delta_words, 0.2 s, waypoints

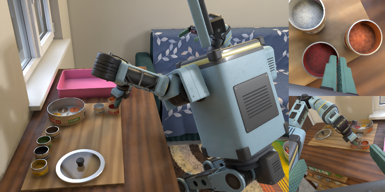R 236 429 1438, -77 30 -57, -58 6 81, 110. L -138 747 1270, -27 94 19, 56 0 83, 4. Base. Camera 1625, 0 48 88, 100 -1 0

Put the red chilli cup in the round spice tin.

L up 20 near 1 close 4
